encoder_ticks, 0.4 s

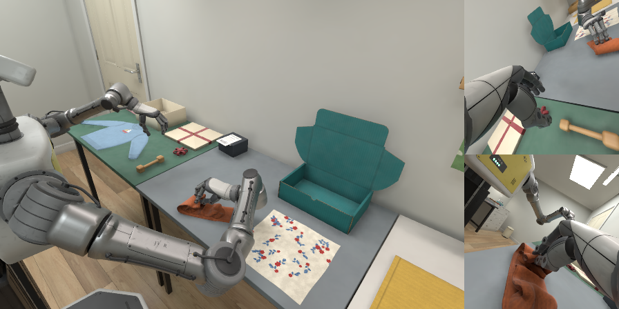R joints 46 44 -42 87 140 -81 -82, 523 -82 50, -33 59 -74, -36 64 68, 0, tips 17 41 135, 29 53 135, 7 58 137, -11 56 132. L joints 16 68 -1 134 75 -68 12, 543 324 173, 14 -11 -98, -78 60 -18, 56, tips 13 -14 134, 24 -86 135, 7 -87 135, -11 -87 132. Torso joints 648. Base. Camera 131 -784 724, 53 68 -51, 79 -61 1
2571,2544,1572,3040,3640,1129,1118,0,17,41,135,29,53,135,7,58,137,-11,56,132,2229,2825,2035,3567,2896,1270,2189,56,13,-14,134,24,-86,135,7,-87,135,-11,-87,132,648,0,0,2048

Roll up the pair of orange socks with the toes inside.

2592,2569,1577,3037,3668,1115,1127,58,13,14,134,24,88,135,6,87,135,-11,84,131,2229,2826,2036,3567,2897,1269,2190,56,13,-14,134,25,-87,135,6,-88,135,-11,-88,132,647,0,0,2048
